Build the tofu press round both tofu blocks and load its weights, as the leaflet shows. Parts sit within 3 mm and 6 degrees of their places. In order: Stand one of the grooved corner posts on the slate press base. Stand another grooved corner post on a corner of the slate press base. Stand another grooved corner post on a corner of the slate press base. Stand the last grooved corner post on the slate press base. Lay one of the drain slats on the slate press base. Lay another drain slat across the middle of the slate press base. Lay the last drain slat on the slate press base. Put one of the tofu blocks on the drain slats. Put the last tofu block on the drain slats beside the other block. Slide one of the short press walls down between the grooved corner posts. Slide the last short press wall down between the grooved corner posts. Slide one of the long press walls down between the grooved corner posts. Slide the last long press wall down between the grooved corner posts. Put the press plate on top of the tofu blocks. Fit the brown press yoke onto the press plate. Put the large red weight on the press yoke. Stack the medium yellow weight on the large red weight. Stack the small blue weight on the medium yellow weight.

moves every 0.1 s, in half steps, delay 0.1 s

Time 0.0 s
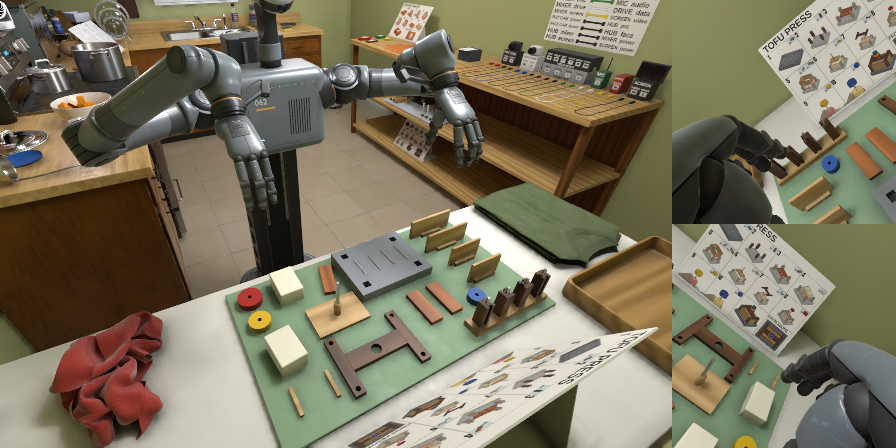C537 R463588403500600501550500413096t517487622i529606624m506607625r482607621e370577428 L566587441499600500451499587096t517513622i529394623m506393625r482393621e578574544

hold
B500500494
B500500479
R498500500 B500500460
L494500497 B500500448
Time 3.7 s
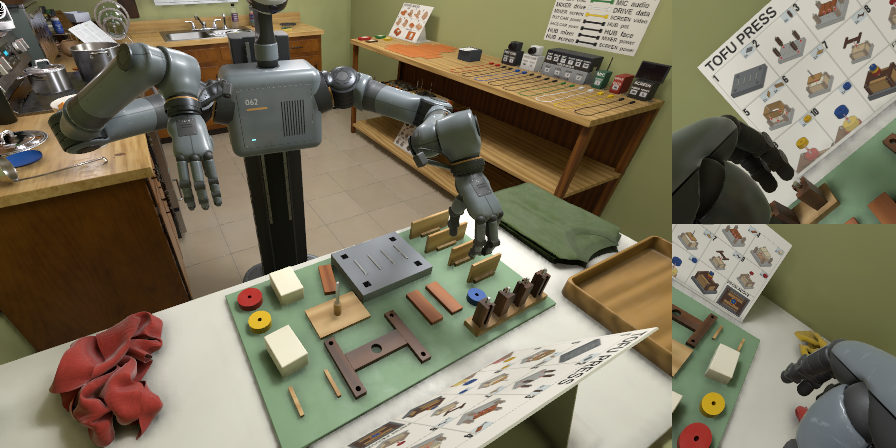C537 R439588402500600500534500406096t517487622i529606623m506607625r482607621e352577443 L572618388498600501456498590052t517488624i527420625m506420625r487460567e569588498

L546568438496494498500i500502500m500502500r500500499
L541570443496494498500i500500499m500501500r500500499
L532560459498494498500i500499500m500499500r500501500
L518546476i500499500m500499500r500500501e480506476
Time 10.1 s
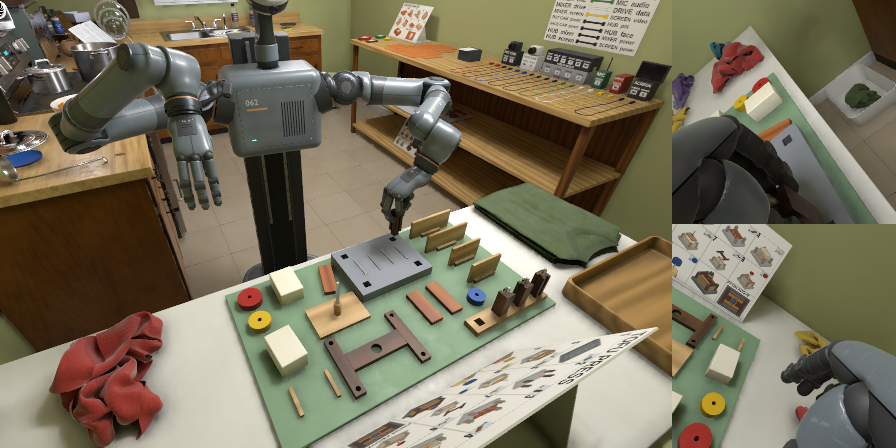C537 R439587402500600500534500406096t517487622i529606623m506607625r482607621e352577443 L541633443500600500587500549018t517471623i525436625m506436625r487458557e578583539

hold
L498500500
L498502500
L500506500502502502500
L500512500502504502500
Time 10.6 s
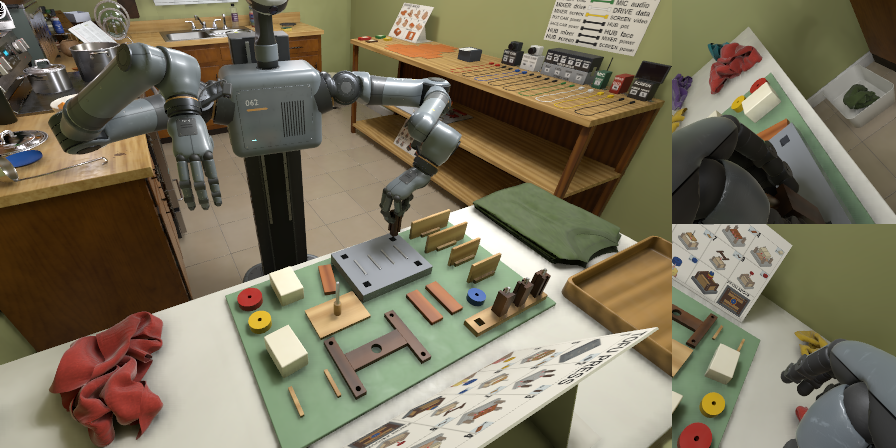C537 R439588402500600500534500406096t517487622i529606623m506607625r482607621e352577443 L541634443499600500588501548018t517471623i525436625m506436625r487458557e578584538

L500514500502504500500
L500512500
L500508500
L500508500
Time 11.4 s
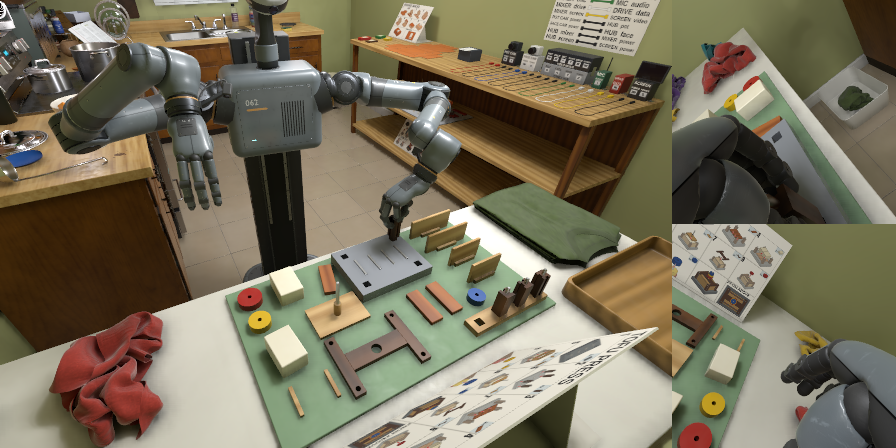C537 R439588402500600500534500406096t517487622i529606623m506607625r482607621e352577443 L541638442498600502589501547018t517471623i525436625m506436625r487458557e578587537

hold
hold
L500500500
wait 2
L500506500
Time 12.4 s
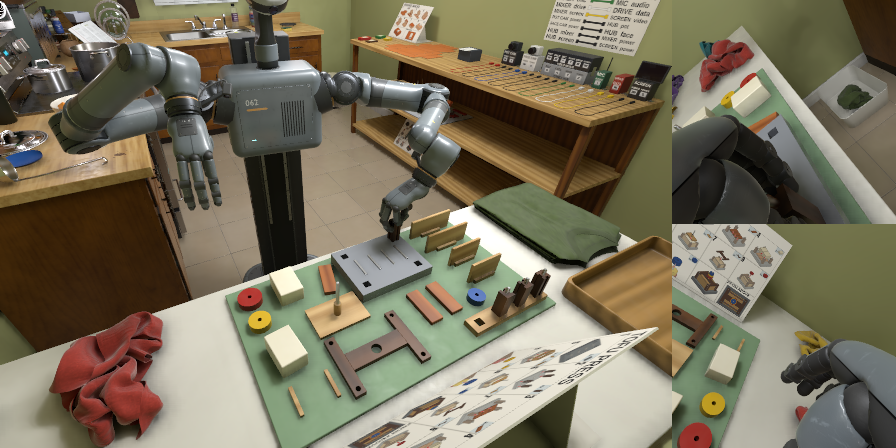C537 R439588402500600500534500406096t517487622i529606623m506607625r482607621e352577443 L541641442499600502589501547018t517471623i525436625m506436625r487458557e578588537

hold
L500502500
hold
Lt502481494i499510496m500509496
Lt500494499i500504499m500503499
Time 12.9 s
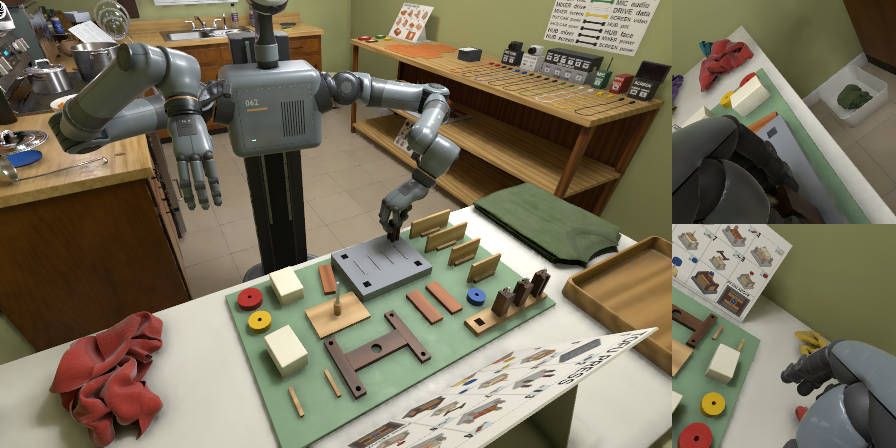C537 R439587402500600500534500406096t517487622i529606623m506607625r482607621e352577443 L541641442499600502589501547018t517471623i525436625m506437625r487458557e578588537

L500500500t500501500i500499500m500499500
Lt500501500i500499500m500499500
Lt500501500i500498500m500498500
Lt500502500i500498500m500498500
Lt500505500i501494500m500494500r500501501
Lt500511500i501490500m500489500r500501505
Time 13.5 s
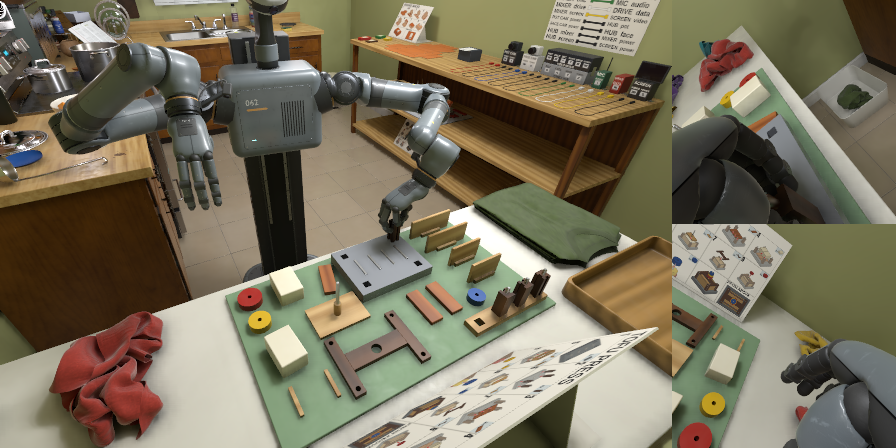C537 R439588402500600500534500406096t517487622i529606623m506607625r482607621e352577443 L541641442499600502589501547025t517474624i525433625m506434625r487458557e578588537

Lt500512500i501488500m500487500
Lr500501506
Lt500504500r500501505
hold
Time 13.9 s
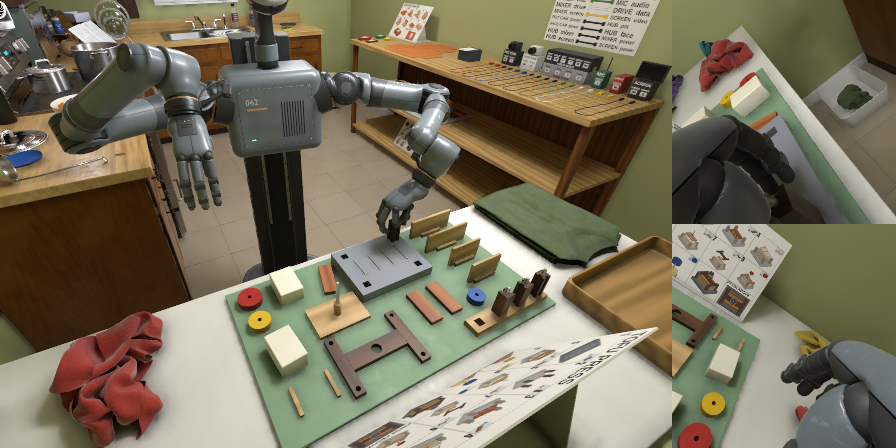C537 R439587402500600500534500406096t517487622i529606623m506607625r482607621e352577443 L541641442499600502589501547048t517485624i526422625m506421625r487459562e578588537

Lr500500503
hold
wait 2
L500494500
L500478500
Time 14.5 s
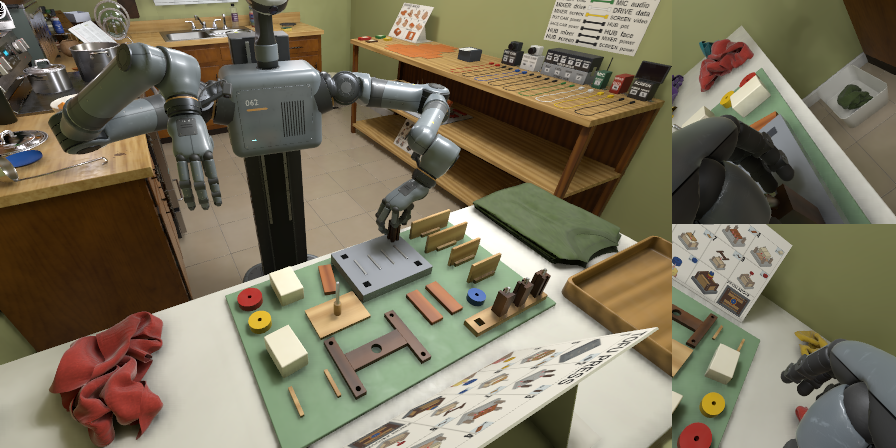C537 R439588402500600500534500406096t517487622i529606623m506607625r482607621e352577443 L541641442498600502589501547050t517487624i527420625m506420625r487460567e578588537

L504462498500496500500
L525446486500486500500
L547440474500474500500
L559448467500466500500e502472500
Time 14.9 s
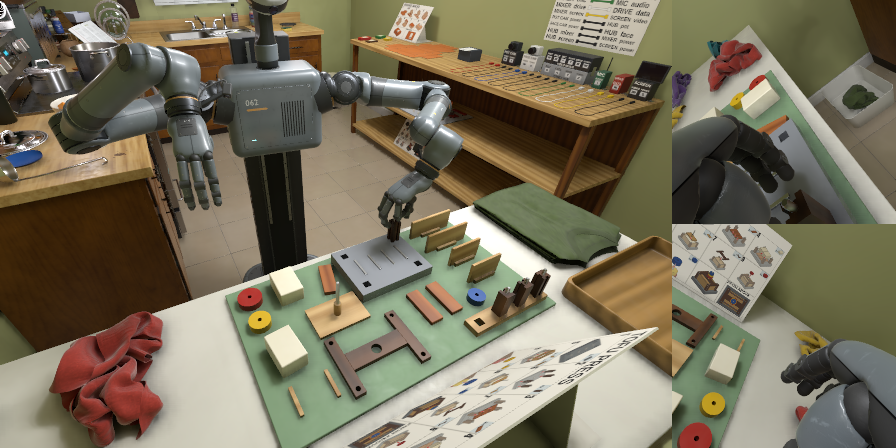C537 R439587402500600500534500406096t517487622i529606623m506607625r482607621e352577443 L545632440499600501585501553050t517487624i527420625m506420625r487460567e578583537

L566462464500462500500
L568474462500462500500
L568480462500462500500
L568482462498462500500
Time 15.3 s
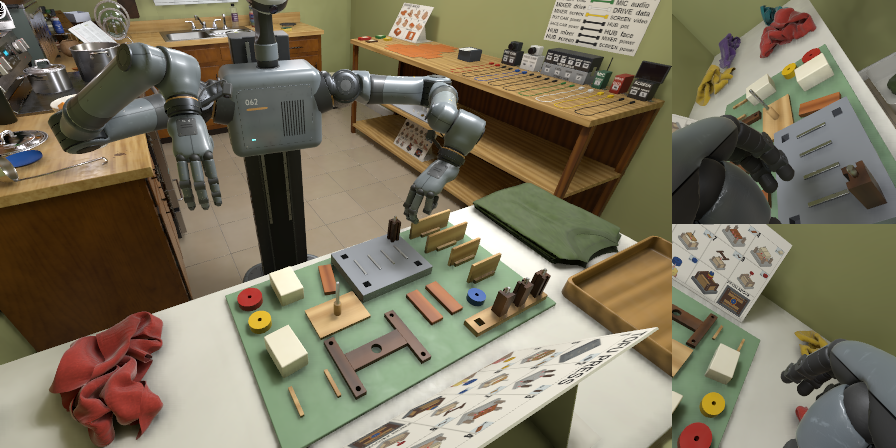C537 R439588402500600500534500406096t517487622i529606623m506607625r482607621e352577443 L557625433498600501569500572050t517487624i527420625m506420625r487460567e578581536

L567486464498462498500
L567490464500462498500
L566492462500462498500
L566496462498462498500
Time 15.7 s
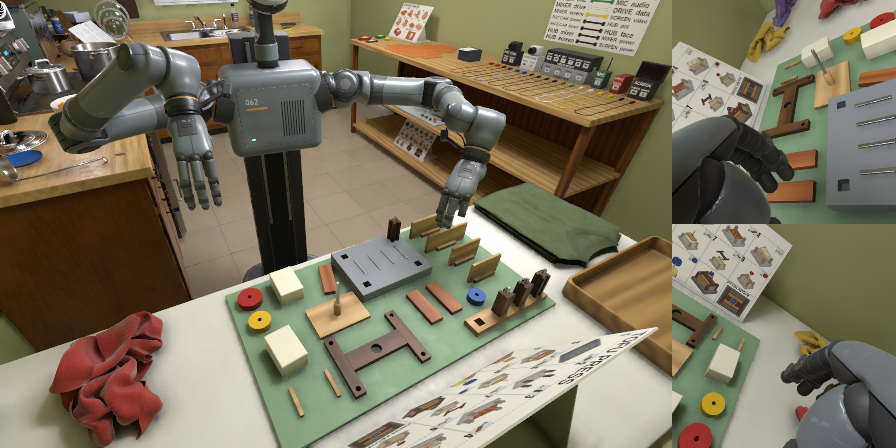C537 R439587402500600500534500406096t517487622i529606623m506607625r482607621e352577443 L574621424498600501542500591050t517487624i527420625m506420625r487460567e578582531

L568496462498462498500
L567500464500462498500
L566502464500462498500
L566504462498460498500
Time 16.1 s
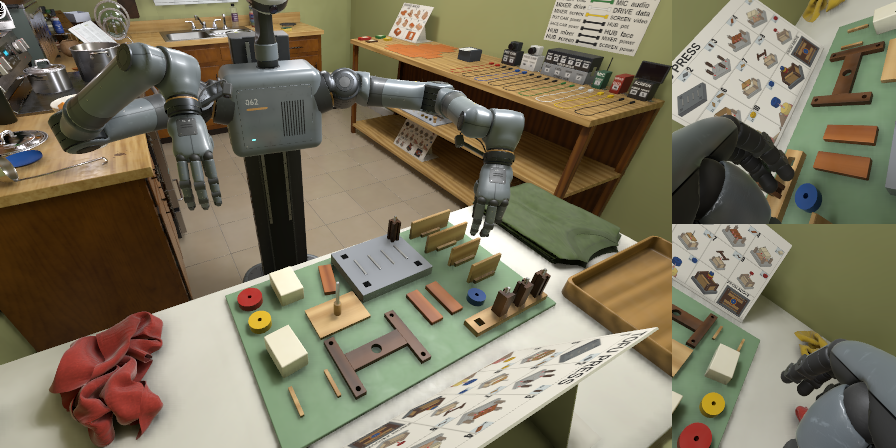C537 R439587402500600500534500406096t517487622i529606623m506607625r482607621e352577443 L587621416498600501518499598050t517487624i527420625m506420625r487460567e578583526

L566506462498460498500
L568510462500462498500
L568514462500462498500
L566520462500462498500
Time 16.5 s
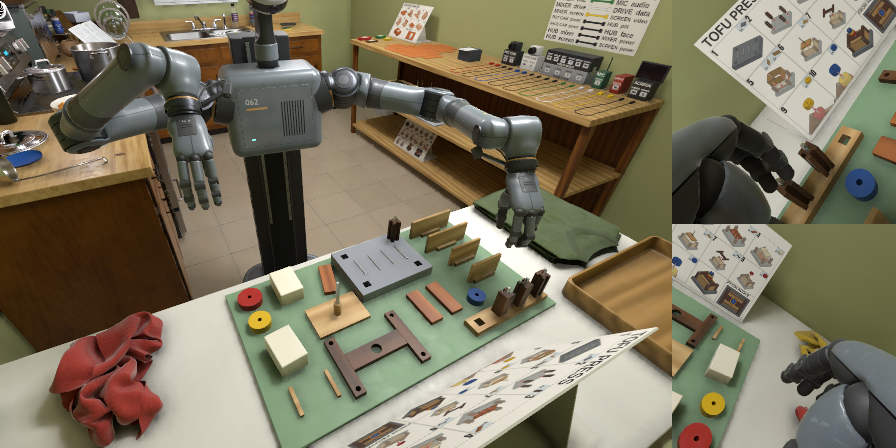C537 R439587402500600500534500406096t517487622i529606623m506607625r482607621e352577443 L603623406498600501485499599050t517487624i527420625m506420625r487460567e576586514

L566524464498462498500
L564534464498464498500
L557544467500468498500
L538546477500478498500
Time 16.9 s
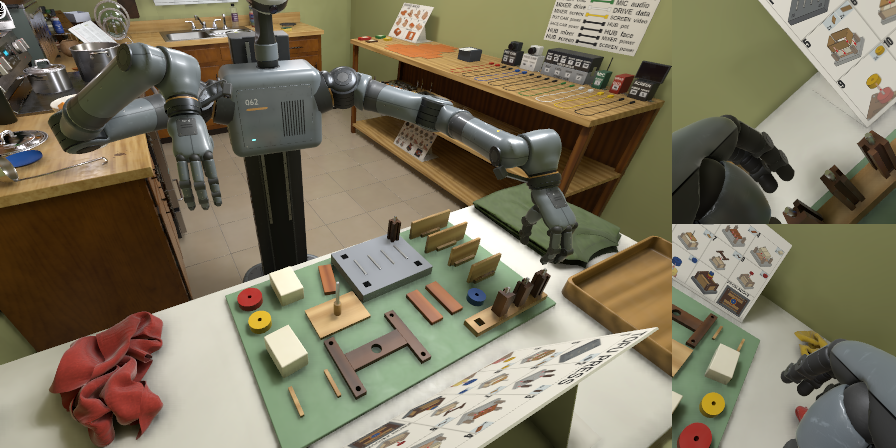C537 R439587402500600500534500406096t517487622i529606623m506607625r482607621e352577443 L618629398498600500458499591050t517487624i527420625m506420625r487460567e570588500

L519540488500488496500
L506522497
L500506500
hold
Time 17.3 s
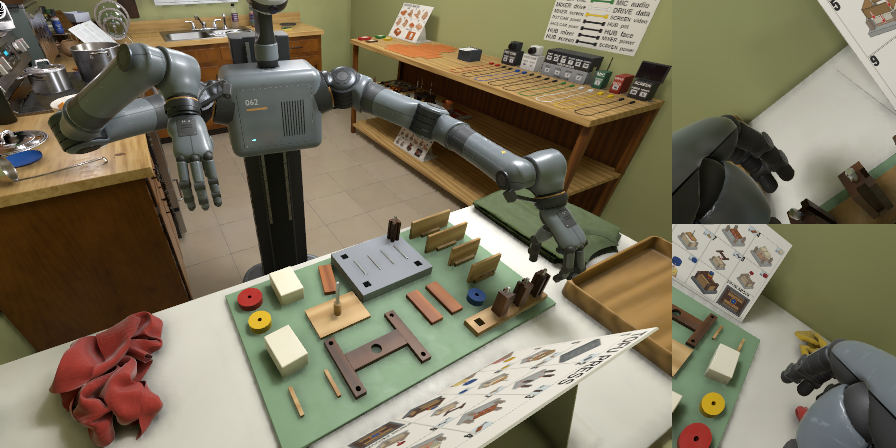C537 R439588402500600500534500406096t517487622i529606623m506607625r482607621e352577443 L622636396499600501451499587050t517487624i527420625m506420625r487460567e568590496

hold
L500512500t500497500i500503500m500503500
L500526500t500495500i500505500m500505500
L500532502498502500500t500495500m500505500e501508506
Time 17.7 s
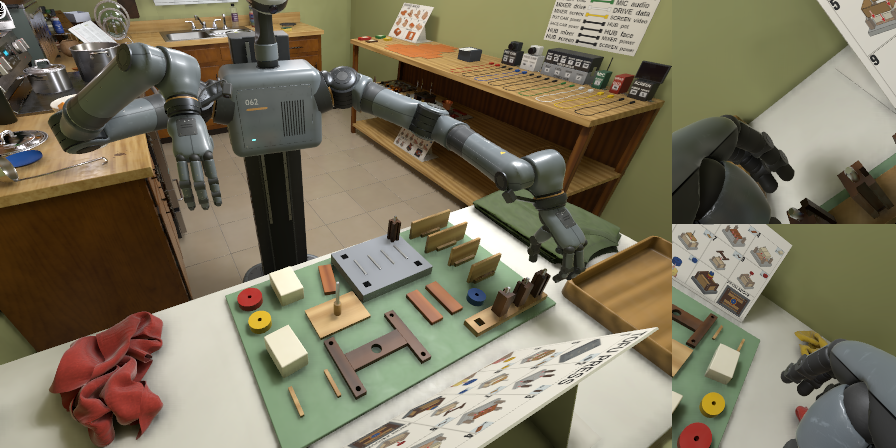C537 R439588402500600500534500406096t517487622i529606623m506607625r482607621e352577443 L621637396499600501451499587049t517486624i526421625m506420625r487460567e568590496

L500532502t500495500i499505500m500506500
L500526500500500500500t500496500i499505500m500506500
L498518500t500496500i499505500m500506500
L500510500t500496500i499506500m500506500
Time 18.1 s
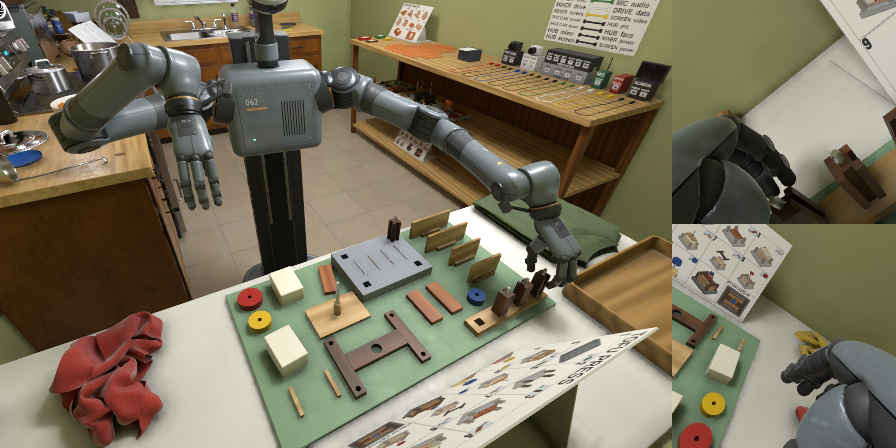C537 R440587402500600500534500406096t517487622i529606623m506607625r482607621e352577443 L621644396499600500451500587035t517480624i526428625m506428625r487460567e567593496

L500506500t500496500i499506500m500506500
Lt500495500i499506500m500506500
Lt500495500i499506500m500506500
Lt500495500i499506500m500506500
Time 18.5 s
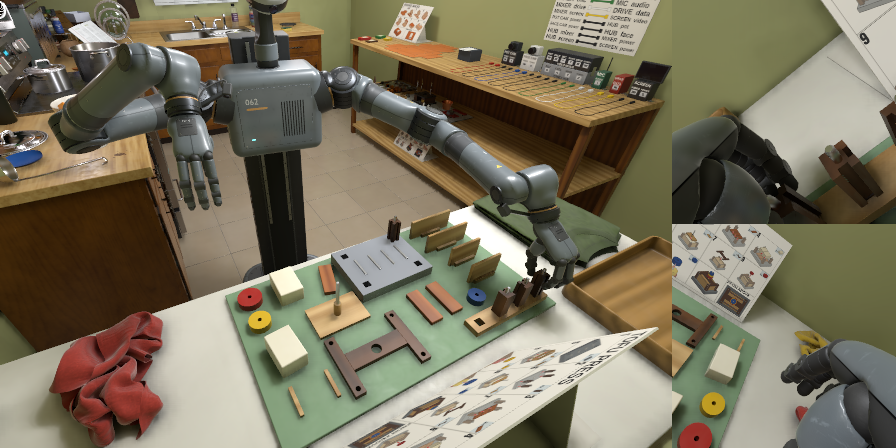C537 R439588402500600500534500406096t517487622i529606623m506607625r482607621e352577443 L621645396499600500451500587025t517476624i525434625m506435625r487460567e567593496

Lt500499499i500502499m500501499
Lt501489497i500505498m500505497r500500499
Lt502479494i499509497m500508496r500500497
Lt502473491i499512496m500512495
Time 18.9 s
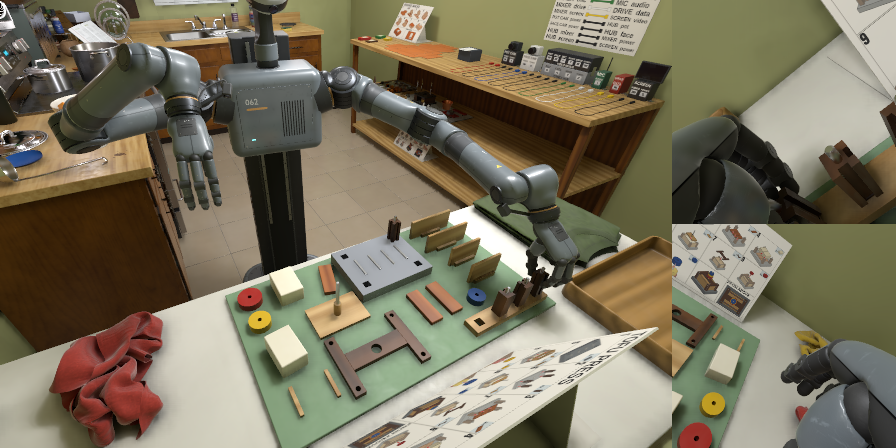C537 R439588402500600500534500406096t517487622i529606623m506607625r482607621e352577443 L621645396499600500451500587020t517474623i525437625m506438624r487460566e567593496

L500500500i499513496r500500497
Lt502474491i499514495m500513494r500500497
Lr500500497
L500496500r500500497
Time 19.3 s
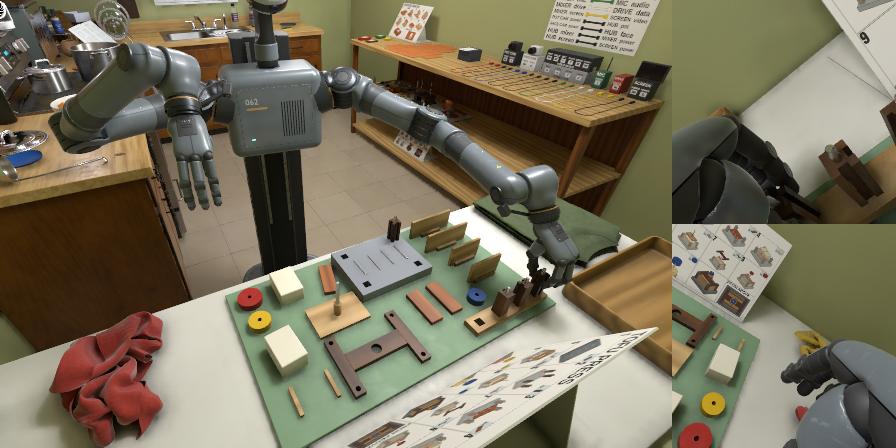C537 R439588402500600500534500406096t517487622i529606623m506607625r482607621e352577443 L621645396499600500451500587018t517472623i525437625m506437624r487460563e567593496

L500482500
L498464502t504475491r500500497
L496444502500502500500
L490432505500508500500
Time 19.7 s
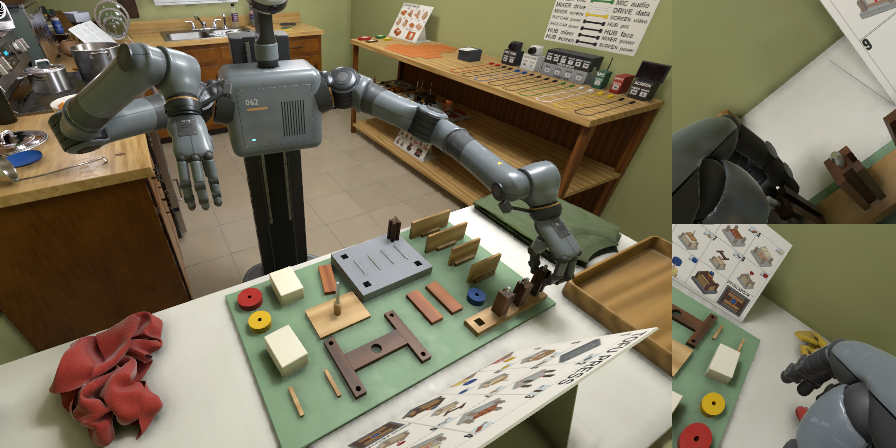C537 R440588402500600501534500406096t517487622i529606623m506607625r482607621e352577443 L621641396499600500451500587018t516472623i525438625m506437624r487460560e568592497

L471430509500520500500r500499498
L455436514500530500500
L448450517500534500500
L446466517500536502500m500513495r500498499
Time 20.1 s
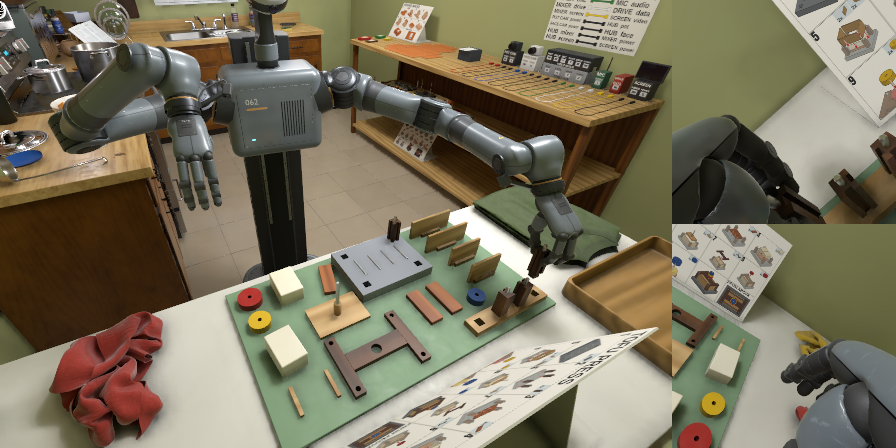C537 R439588402500600501534500406096t517487622i529606623m506607625r482607621e352577443 L614625398500600500467500594018t517472623i525437625m506438624r487459557e573587505

L446480517502538502500e511488531
L446486517500538502500
L446490517500536502500
L444492517502536500500
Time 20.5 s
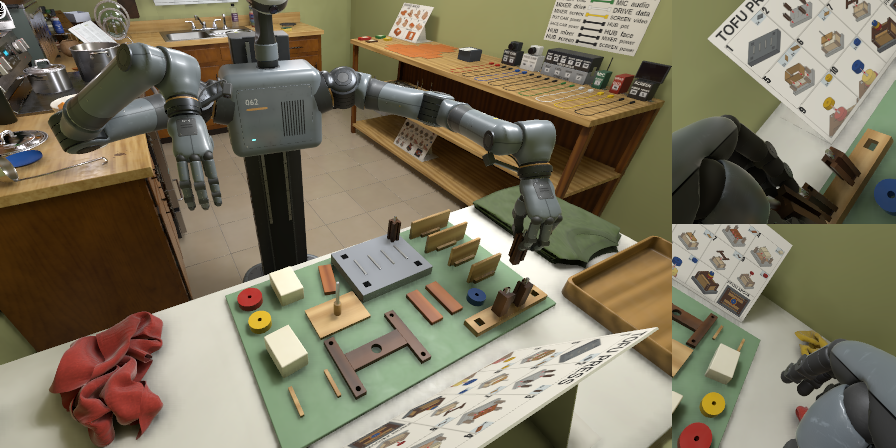C537 R439588402500600501534500406096t517487622i529606623m506607625r482607621e352577443 L602621402500600499494500600018t517472623i525437625m506438625r486457556e575585511

L444496517502538500500
L444500517500538502500
L446502517500536502500
L446504517500536502500
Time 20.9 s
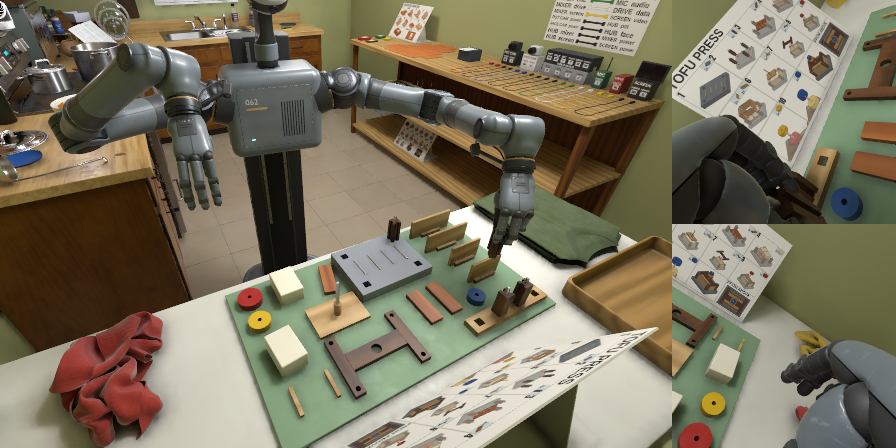C537 R439588402500600501534500406096t517487622i529606623m506607625r482607621e352577443 L590620406500600500522500598018t517472623i525437625m506438625r486457556e576586515

L446506515502538502500
L446508515502538500500
L444510515500536500500
L444510517500536502500
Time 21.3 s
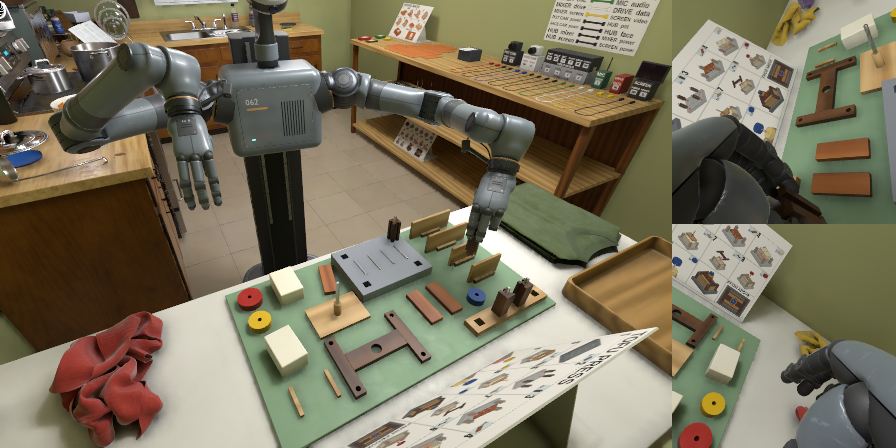C537 R439588402500600501534500406096t517487622i529606623m506607625r482607621e352577443 L578621410500600500548500588018t517472623i525437625m506438625r486457556e576587516

L446514517502536502500
L446516517502536500500
L446518517500536500500
L446522515500536502500e496510496
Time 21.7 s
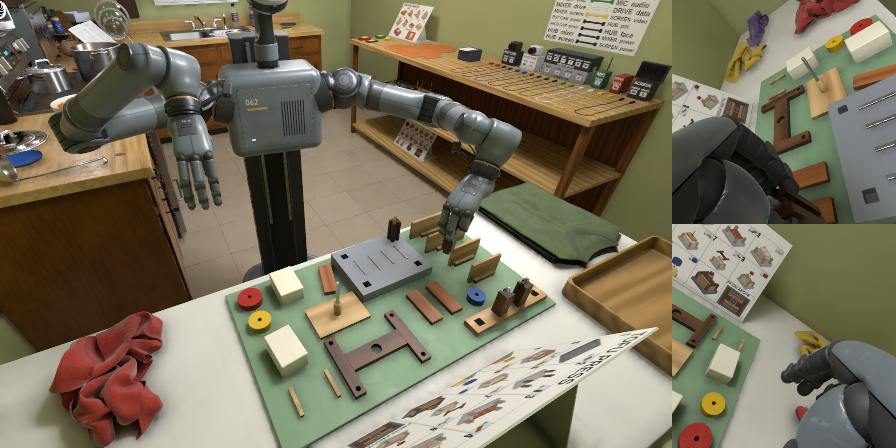C537 R439587402500600500534500406096t517487622i529606623m506607625r482607621e352577443 L568624413500600500568500573018t517472623i525437625m506438625r486457556e576589516

L448528515502534502500e497506492
L455532514500532500500e497510494
L467532511500522500500e495520491
L481530506502512500500e494518495
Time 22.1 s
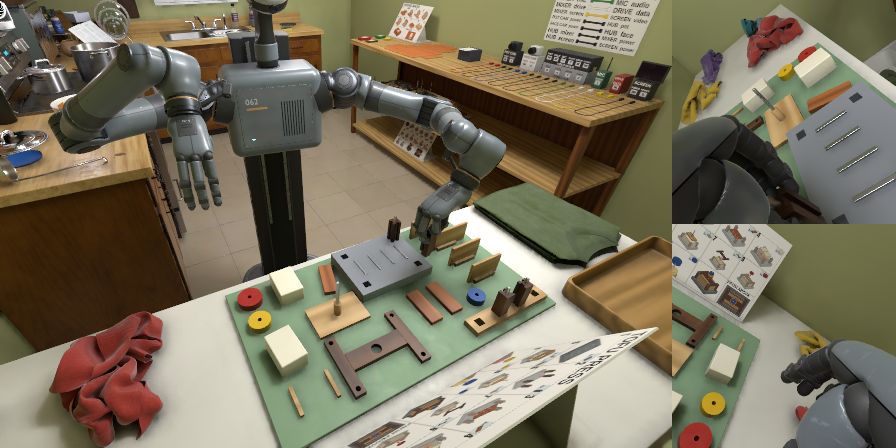C537 R439588402500600500534500406096t517487622i529606623m506607625r482607621e352577443 L556631417499600500586501551018t517472623i525437625m506438625r486457556e575592514

L492518503500506500500e498506498
hold
hold
hold
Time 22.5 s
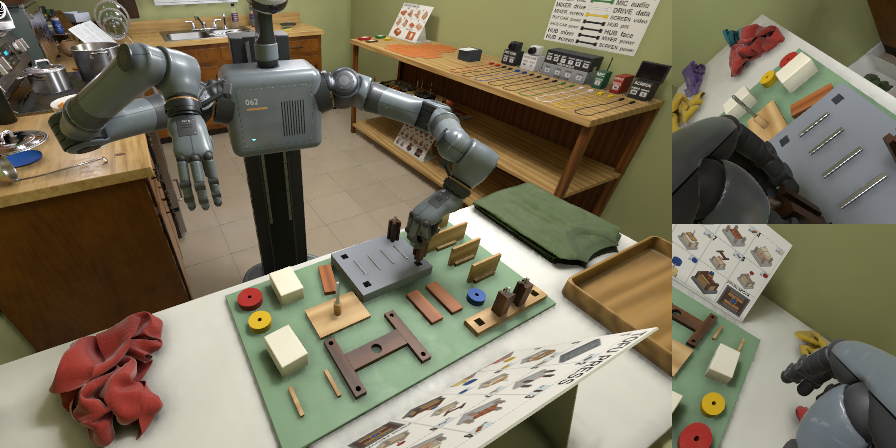C537 R439588402500600500534500406096t517487622i529606623m506607625r482607621e352577443 L554634418499600500588501548018t517472623i525437625m506438625r486457556e574593514

L500504500502502500500
L502510500502502498500
L500512500500502498500
L500510500
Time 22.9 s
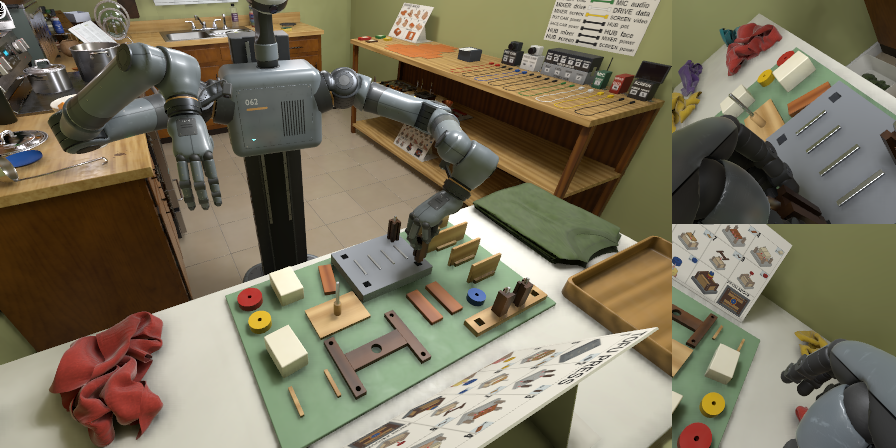C537 R439588402500600500534500406096t517487622i529606623m506607625r482607621e352577443 L554636418500600501588500547018t517472623i525437625m506438625r486457556e574594514

L500508500500502500500
L500508500
L500508500
L500508500
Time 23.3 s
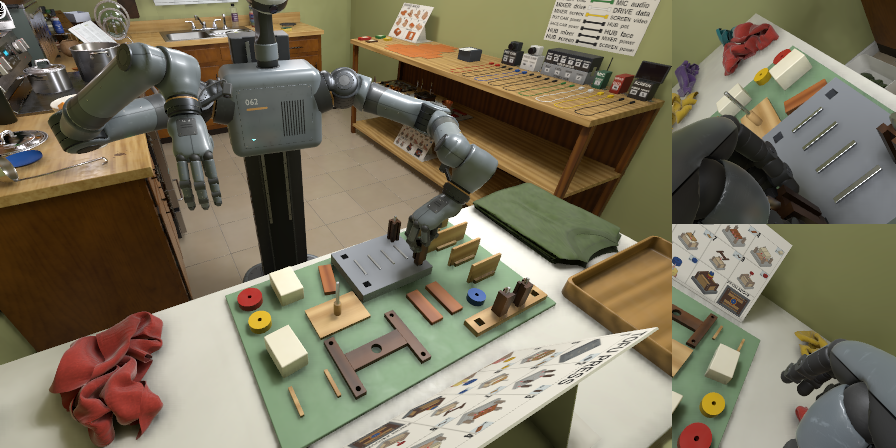C537 R439587402500600500534500406096t517487622i529606623m506607625r482607621e352577443 L554637418500600501589500546018t517472623i525437625m506438625r486457556e574594513

L500506500
L500506500
hold
L500502502
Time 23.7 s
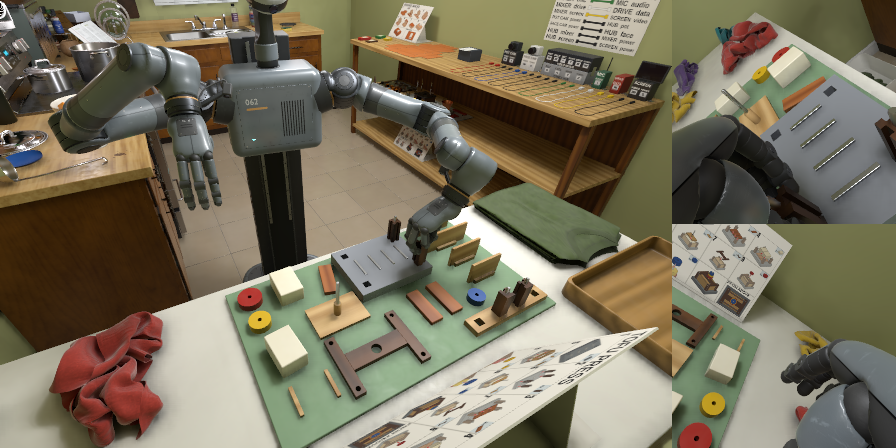C537 R439588402500600500534500406096t517487622i529606623m506607625r482607621e352577443 L554639417500600501589500546018t517472623i525437625m506438625r486457556e574595513

hold
hold
L500506500
L500512500
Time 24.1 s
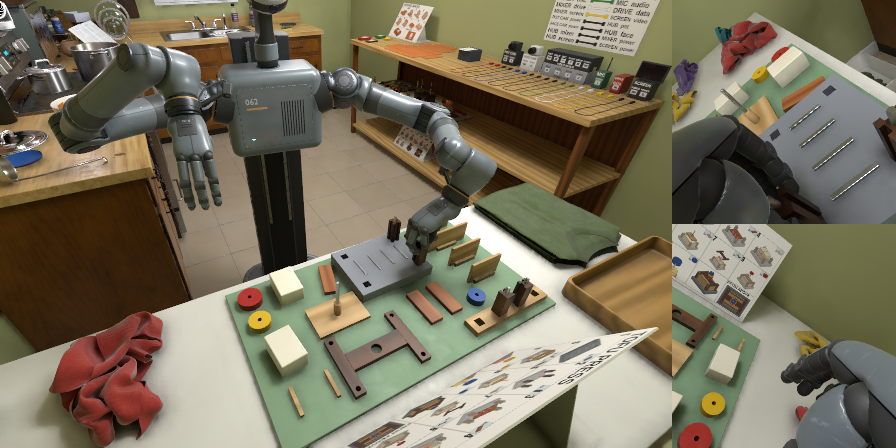C537 R439587402500600500534500406096t517487622i529606623m506607625r482607621e352577443 L554640418500600501589500546018t517472623i525437625m506438625r486457556e574595513

L500512500
L500508500
hold
hold
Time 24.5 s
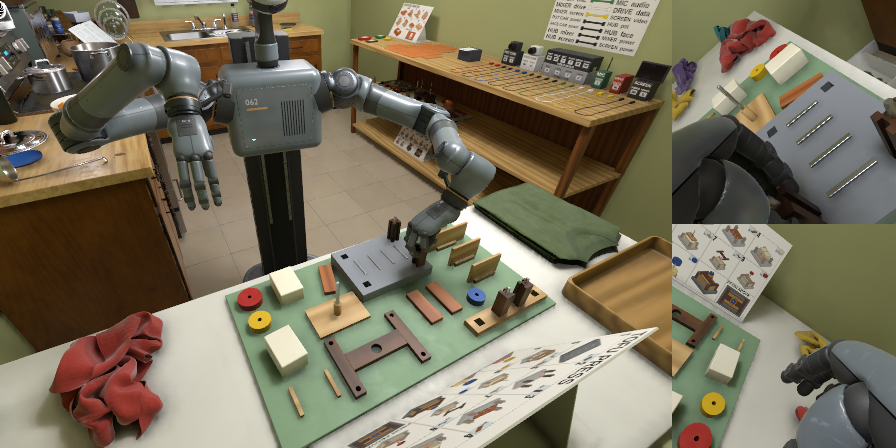C537 R439587402500600500534500406096t517487622i529606623m506607625r482607621e352577443 L554641418500600501589500546018t517472623i525437625m506438625r486457556e574596513

Lt501487497i499507498m500507497
L500500500t501500500i500501500m500501500
Lt500501500i500499500m500499500
L500500500t500501500i500498500m500498500
Lt500501500i500498500m500498500
Lt500502500i500497500m500497500
Lt500508500i501491500m500490500r500502504
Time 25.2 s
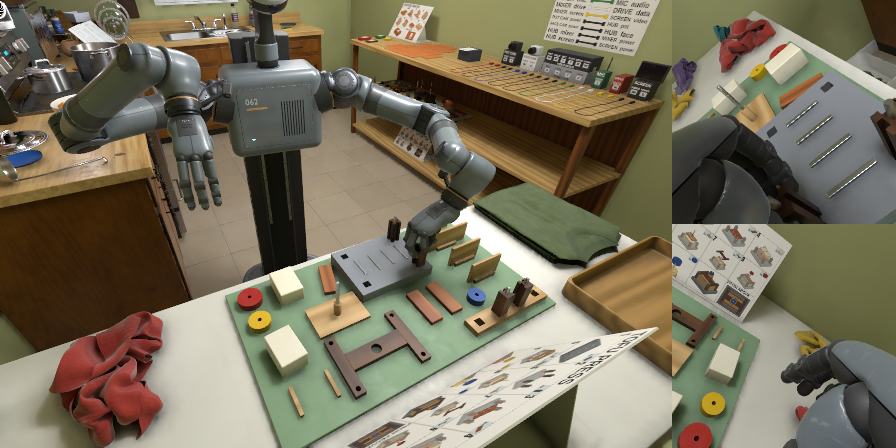C537 R439588402500600500534500406096t517487622i529606623m506607625r482607621e352577443 L554641418500600501589499546024t517475624i525435625m506435625r486457556e574596513

Lt500512500i501486500m500486500r500503506
Li501488500m500487500r500502507
Lt500505500r500501506
Lr500500505
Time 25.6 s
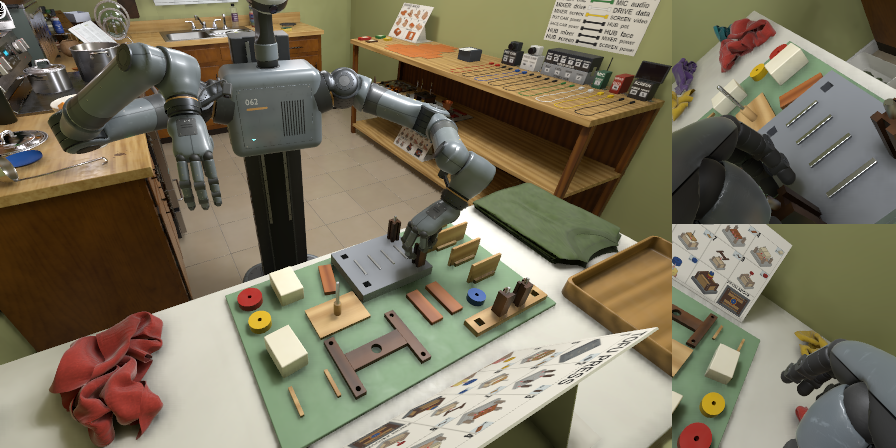C537 R439588402500600500534500406096t517487622i529606623m506607625r482607621e352577443 L554641418500600501589500546046t517485624i526423625m506423625r487460562e574596513

hold
hold
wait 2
L500498500
L500488500
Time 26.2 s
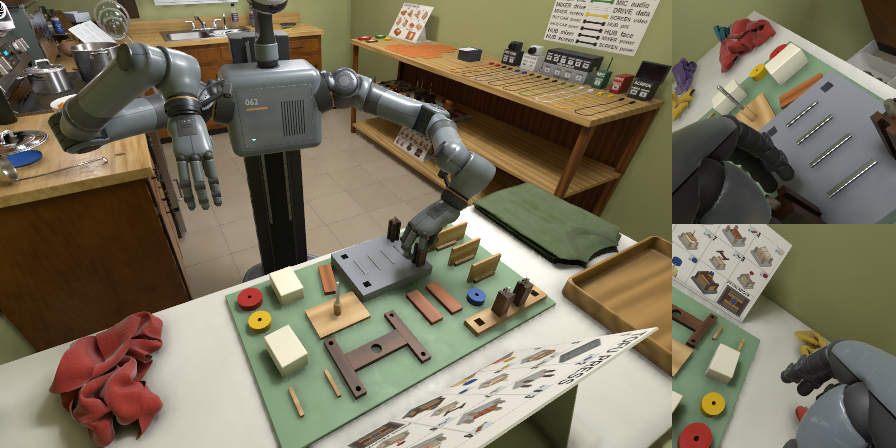C537 R439588402500600500534500406096t517487622i529606623m506607625r482607621e352577443 L554641418500600501589500546050t517486624i527420625m506420625r487460566e574596513

L502470500500498500500
L510458495500490500500
L525456486500478500500
L538462481500468500500
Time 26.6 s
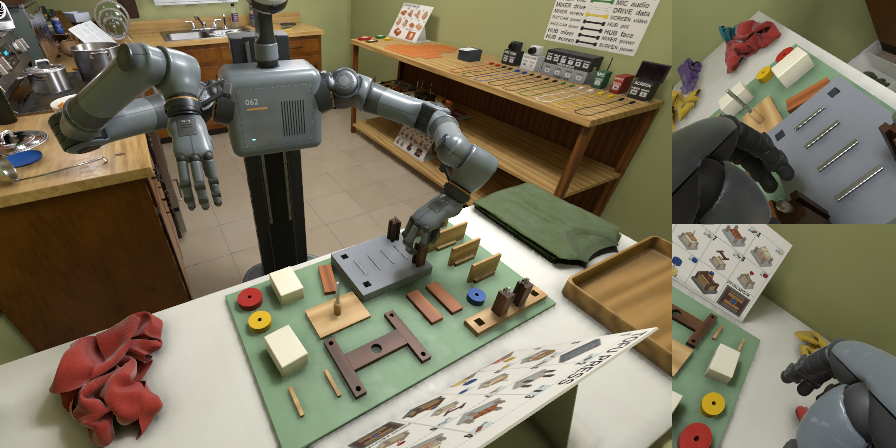C537 R439588402500600500534500406096t517487622i529606623m506607625r482607621e352577443 L555636417500600501587499549050t517486624i527420625m506420625r487460566e574594514

L544472478500464500500
L544480478500462500500
L544486478498462500500
L544488478498464500500
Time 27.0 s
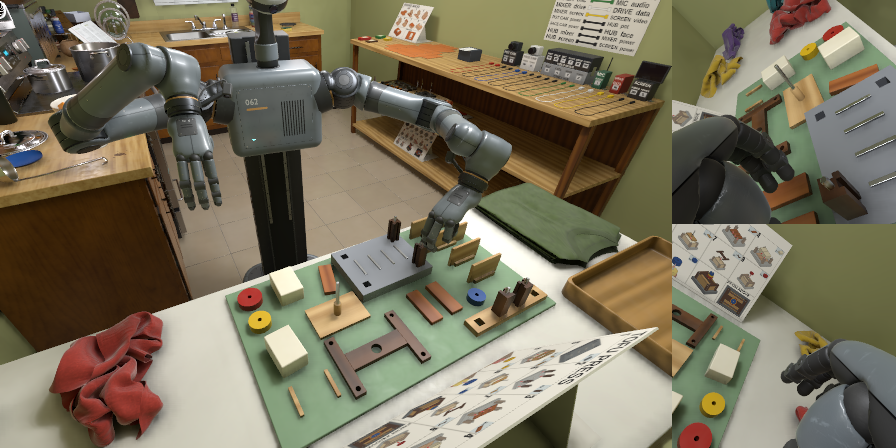C537 R439588402500600500534500406096t517487622i529606623m506607625r482607621e352577443 L565629412500600501569499573050t517486624i527420625m506420625r487460566e575591514

L544490478500464500500
L542494478500462500500e502488498
L542496476498462500500
L544496478498462498500
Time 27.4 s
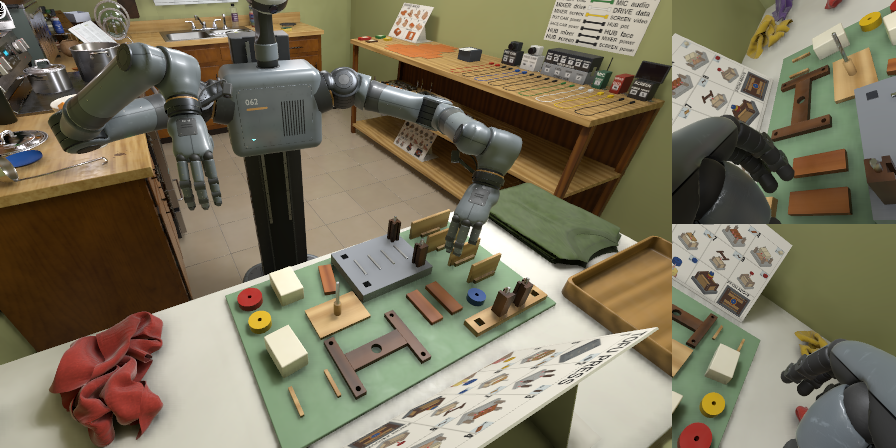C537 R439588402500600500534500406096t517487622i529606623m506607625r482607621e352577443 L574627407499600501549499587050t517486624i527420625m506420625r487460566e575589513

L544496478500464498500
L544498478500464500500
L544502478498462500500
L542502478498462498500
